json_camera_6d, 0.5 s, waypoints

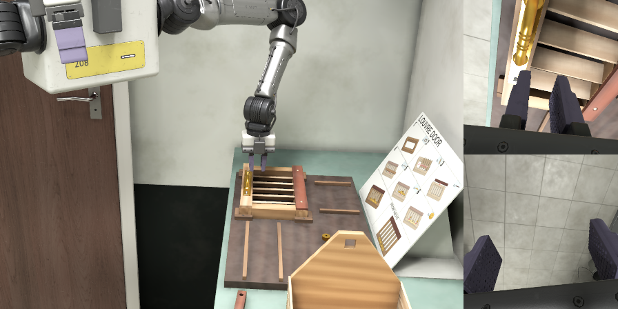R -248 -163 887, 11 94 33, 28 29 -91, 94. L 76 32 1690, -2 92 40, 100 0 5, 23. Base. Camera 840, 2 -92 -40
{"right": {"position": [-0.248, -0.163, 0.887], "rotation": [0.954, -0.193, 0.229, 0.279, 0.294, -0.914], "gripper": 0.094}, "left": {"position": [0.076, 0.032, 1.690], "rotation": [-0.043, -0.397, 0.917, 0.999, 0.002, 0.048], "gripper": 0.023}, "base": [0.000, 0.000, 0.000]}

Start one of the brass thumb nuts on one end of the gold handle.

{"right": {"position": [-0.248, -0.163, 0.886], "rotation": [0.954, -0.193, 0.229, 0.279, 0.294, -0.914], "gripper": 0.094}, "left": {"position": [0.195, 0.111, 1.562], "rotation": [-0.474, -0.356, 0.805, 0.880, -0.175, 0.441], "gripper": 0.031}, "base": [0.000, 0.000, 0.000]}
